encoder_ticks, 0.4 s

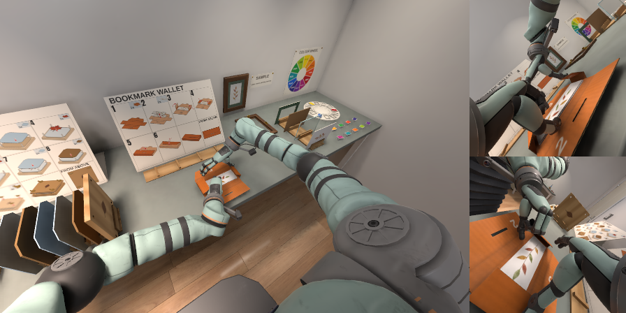R joints 46 47 -34 63 133 -94 -55, 522 -254 30, -3 16 -99, 0 99 16, 81, tips 13 -30 90, 18 110 90, 4 111 91. L joints 67 -3 -89 71 4 -74 119, 464 -219 21, 50 -25 -83, -74 37 -56, 0, tips 14 -20 102, 16 -27 66, 5 -30 61. Torso joints 251. Base. Camera 123 -46 579, 57 -41 -72, -53 -85 6
2576,2583,1663,2769,3564,979,1420,81,13,-30,90,18,110,90,4,111,91,2808,2017,1033,2859,2093,1205,3404,0,14,-20,102,16,-27,66,5,-30,61,251,0,0,2048

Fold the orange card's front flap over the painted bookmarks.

2571,2577,1690,2702,3619,938,1366,81,13,-31,89,18,109,90,3,111,91,2807,2012,1027,2843,2083,1213,3411,3,13,-14,104,16,-27,67,5,-29,61,251,0,0,2048
